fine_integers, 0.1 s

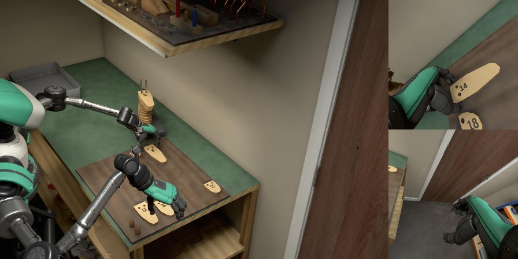R 524 -362 278, 1 0 -100, 98 -21 1, 61, tips 15 9 124, 21 85 126, 4 85 125, -12 86 122, -28 88 109. L 596 316 29, 2 1 -100, -94 -34 -2, 57, tips 15 -10 124, 24 -81 125, 6 -82 126, -10 -40 66, -22 -39 59. Base. Camera 316 -1337 1248, 24 80 -56, 96 -26 3
52352,-36224,27772,24434,19654,166,6139,1511,853,12440,2094,8475,12577,411,8509,12536,-1239,8634,12168,-2754,8793,10909,59598,31578,2939,-25596,17874,-214,5658,1531,-1030,12440,2382,-8131,12537,603,-8246,12562,-1004,-4025,6614,-2159,-3899,5950,0,0,0

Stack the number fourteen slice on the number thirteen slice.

52367,-36247,27754,24436,19657,166,6207,1468,781,12421,2091,8494,12577,410,8527,12538,-1242,8615,12167,-2755,8825,10941,59620,31595,2473,-25597,17859,-219,4846,1531,-1433,12440,2387,-7632,12537,603,-7748,12562,-1009,-3992,6566,-2140,-3905,5945,3,-4,3
